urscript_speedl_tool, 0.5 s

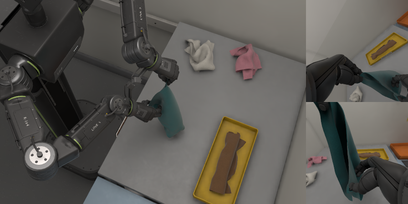R -3 1102 570, 32 70 64, 81 16 -57, 24, tips 13 21 104, 20 58 105, 5 58 105, -8 34 56, -18 33 50. L 46 943 582, 3 98 18, -99 0 16, 0, tips 12 -33 105, 22 -40 105, 4 -39 106, -9 -36 47, -18 -35 43. Base. Camera 2172, -1 88 47, 100 1 0

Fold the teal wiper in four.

speedl(in_tool([0.000, 0.000, 0.000, 0.00, 0.00, 0.00]), a=5) # right
rq_move(189) # right
set_thumb([0.000, 0.007, 0.000]) # right
set_index([0.000, -0.007, 0.000]) # right
set_middle([0.000, -0.007, 0.001]) # right
set_ring([0.000, 0.000, 0.000]) # right
set_little([0.000, 0.000, 0.000]) # right
speedl(in_tool([0.000, 0.000, 0.000, 0.00, 0.00, 0.00]), a=5) # left
rq_move(254) # left
set_thumb([0.000, 0.000, 0.000]) # left
set_index([0.000, 0.000, 0.000]) # left
set_middle([0.000, 0.000, 0.000]) # left
set_ring([0.000, 0.000, 0.000]) # left
set_little([0.000, 0.000, 0.000]) # left
set_base([0.000, 0.000, 0.000])
